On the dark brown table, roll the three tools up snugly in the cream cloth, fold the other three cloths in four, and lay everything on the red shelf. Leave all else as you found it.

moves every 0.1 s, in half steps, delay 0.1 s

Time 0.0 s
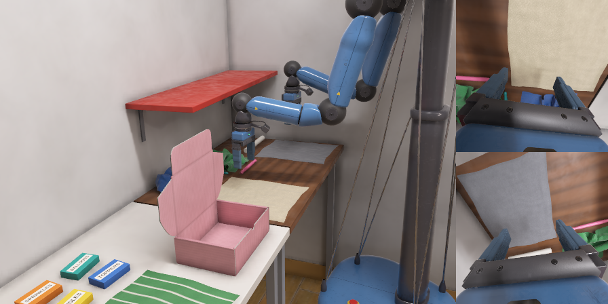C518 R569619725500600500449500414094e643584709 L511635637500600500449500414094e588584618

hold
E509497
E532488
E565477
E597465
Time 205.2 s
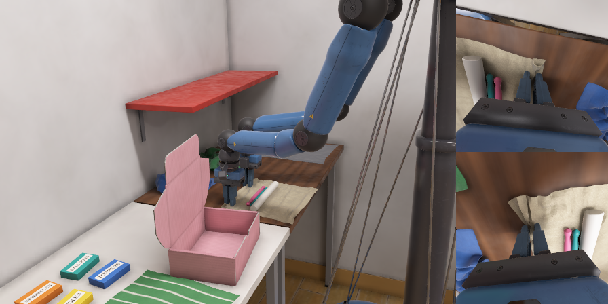C518 R514658637497600501591503459013e592582625 L496658596497600501409497542012e556583544

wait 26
R502506499500500500494 L501506497500500500494
R502506499500500500494 L501506497500500500494
R502506499500500500494 L501506497500500500494
hold
R503506501499500498500
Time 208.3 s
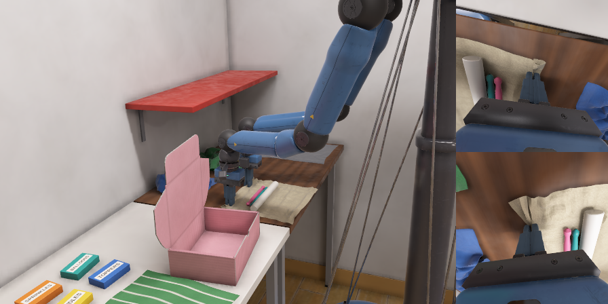C518 R514658637496600502591504459004e593582625 L496658596497600502409496542003e557583544

L502508499499500498495
hold
hold
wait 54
R498500501500500500500
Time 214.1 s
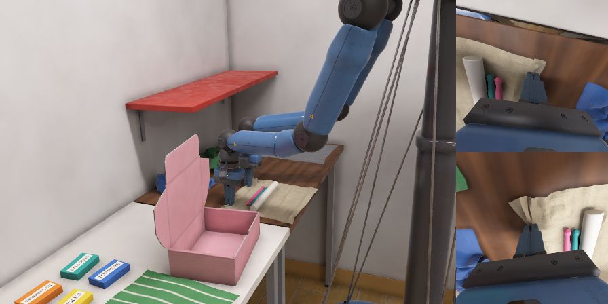C518 R514658637497600501591503459004e592582625 L496658596497600501409497542002e556583544

hold
R498502501500500500495
hold
hold
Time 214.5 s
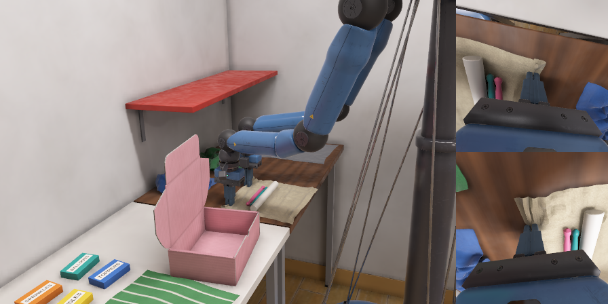C518 R513658637497600501591504459004e592582625 L496658596497600501409497542002e557583544

hold
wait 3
R500500500500500500510
R500500500500500500507
hold
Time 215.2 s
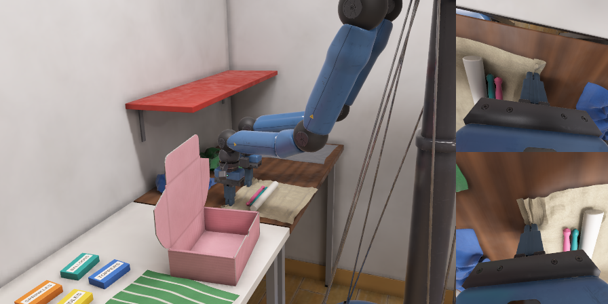C518 R514658637497600501591504459002e593582625 L496658596497600501409497542002e557583544

R498502501
hold
hold
R498500501500500500495
hold
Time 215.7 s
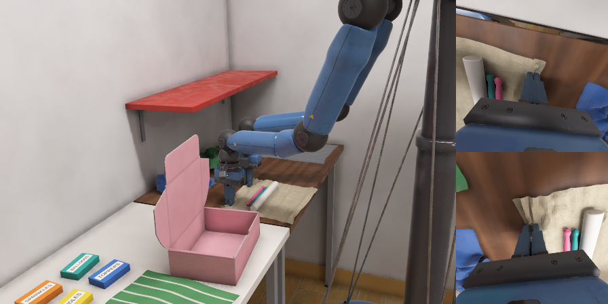C518 R513658637497600501591504459008e592582625 L496658596497600501409497542002e556583544

hold
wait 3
R502504499 L501506497
L499504498
R503502501 L500500500
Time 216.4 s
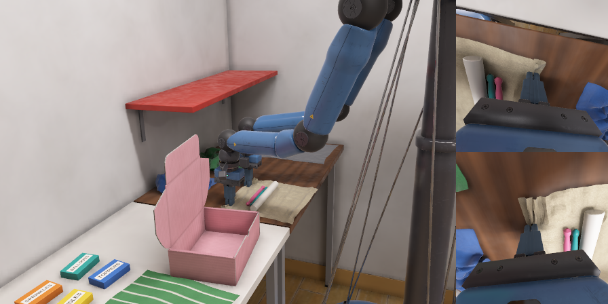C518 R513658637496600501591504459002e593582625 L496658596497600501409497542002e557583544

R503498501 L500496500
R500496500 L496494502
R498494501 L494492501501500502500
R495496503501500502500 L493494503502500504500
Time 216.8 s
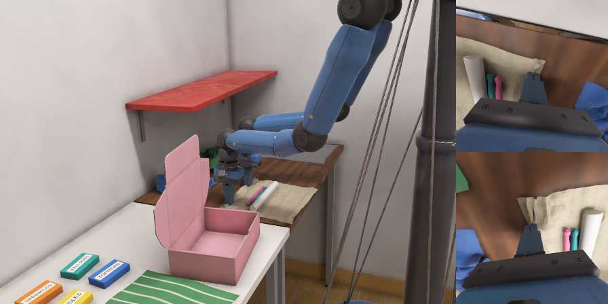C518 R514658637497600501591504459002e593583625 L495657596497600501409497542002e556583544

R489496505503500505500 L489496505503500505500
R484498508503500507500 L484498508503500505500
R482500508503500507500 L482500508503500507500
R478500510503500507500 L478500510503500507500
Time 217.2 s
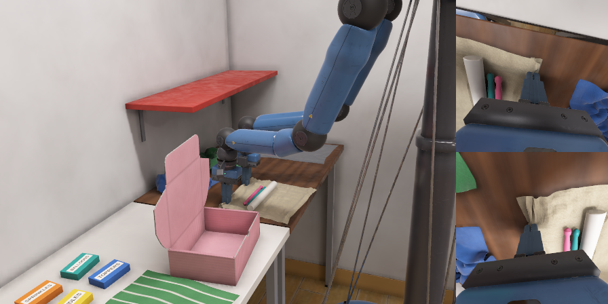C518 R511657639493600503591508459002e593582625 L492657598494600503410493542002e556583544

R476500511503500507500 L476500511504500509500
R475498512504500509500 L475498512504500509500
R475500512505500511500 L475500512504500509500
R475500512505500511500 L475498512504500509500
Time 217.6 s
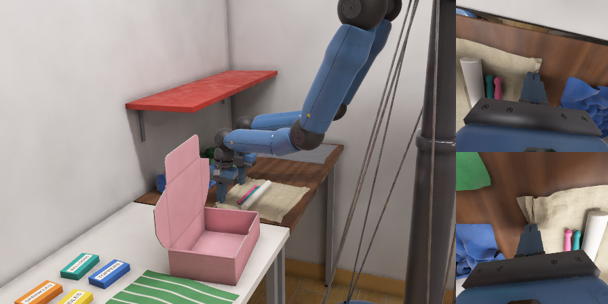C518 R505657641487599506590514459002e591581625 L487656600487599506410486542002e555582545

R476498511504500509500 L476500511504500509500
R478498510503500507500 L478500510504500509500
R482500508503500505500 L482498508503500507500
R485498507503500505500 L485498507503500505500
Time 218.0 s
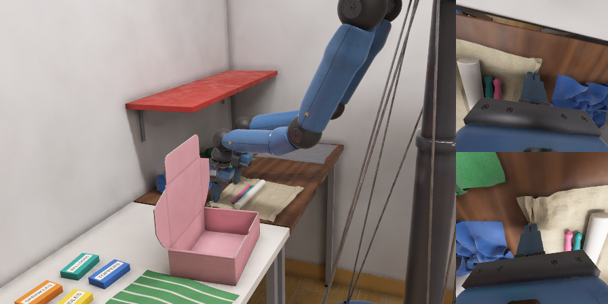C518 R500657644480598509589522460002e588580626 L482656603480598509411478541002e553581547

R487496506503500505500 L487496506503500505500
R493494503 L493494503
R498490501502502504500 L498490501502500504500
R504482498502500504500 L504482498502500504500
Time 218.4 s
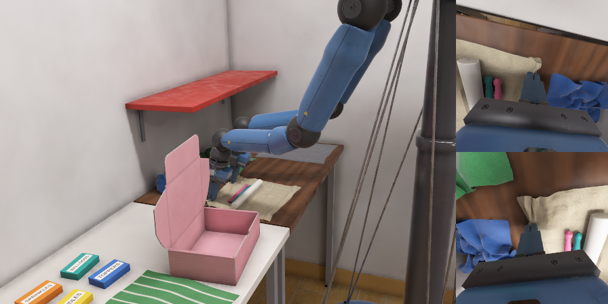C518 R498656644478597510588524460002e588580626 L480655604478597510412476541002e552581547

R507474497502500504500 L509474496502500504500
R511472495502500504500 L511470495502500504500
R513472494502500504500 L513474494502500504500
R515476493502500504500 L515476493502500504500
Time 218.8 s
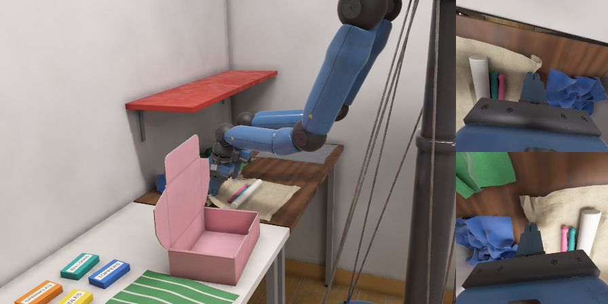C518 R500650643474596511587528460002e594583625 L482649603475596512413472540002e557583544

R516480492502500504500 L516480492500500504500
R518482492502500504500 L516482492
R518484492 L518484492501500502500
R513490494501500502500 L515490493
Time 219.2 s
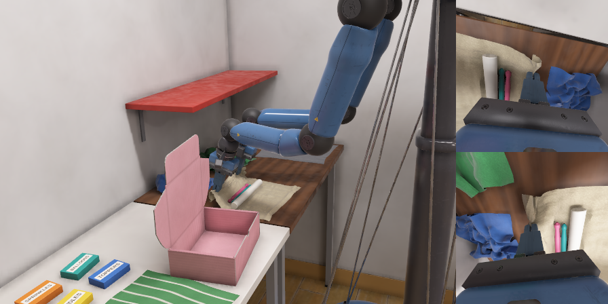C518 R504646642472595513587530460002e598585624 L485645601473595512414470540002e560585541

R509496496 L509496496501500502500
R504498498
hold
hold
